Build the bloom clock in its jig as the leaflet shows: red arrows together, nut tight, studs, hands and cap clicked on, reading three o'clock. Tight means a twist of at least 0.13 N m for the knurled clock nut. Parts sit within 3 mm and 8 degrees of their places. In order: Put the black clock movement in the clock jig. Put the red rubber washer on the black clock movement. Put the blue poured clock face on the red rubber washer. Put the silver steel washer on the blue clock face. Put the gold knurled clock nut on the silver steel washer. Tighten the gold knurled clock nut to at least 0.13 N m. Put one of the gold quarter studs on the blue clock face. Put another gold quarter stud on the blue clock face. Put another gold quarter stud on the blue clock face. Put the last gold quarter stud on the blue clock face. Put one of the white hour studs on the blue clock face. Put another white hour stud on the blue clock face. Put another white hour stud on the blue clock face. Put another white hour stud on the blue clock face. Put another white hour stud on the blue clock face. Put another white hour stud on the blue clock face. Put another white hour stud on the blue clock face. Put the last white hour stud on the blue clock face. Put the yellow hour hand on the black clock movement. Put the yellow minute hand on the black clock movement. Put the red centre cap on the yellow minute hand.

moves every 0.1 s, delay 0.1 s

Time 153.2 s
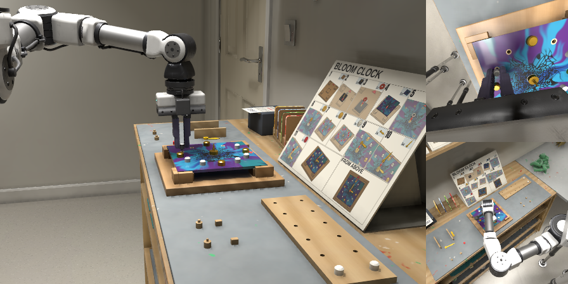C515 R480578502502600501598497522012e392507524

R500506500
R500506500
R500506500
R500506500
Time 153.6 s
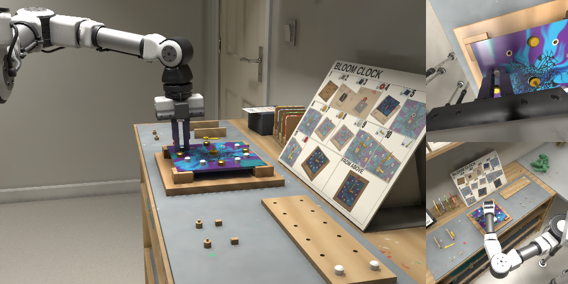C515 R480580503504600502597495522012e391508524

R500500500
hold
hold
hold
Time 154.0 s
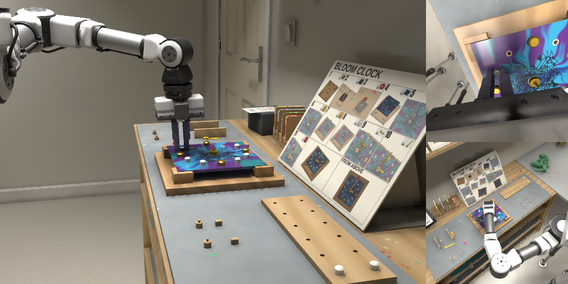C515 R480580503504600502597495522012e391508524

hold
hold
R500500500500500500514
R500500500500500500511
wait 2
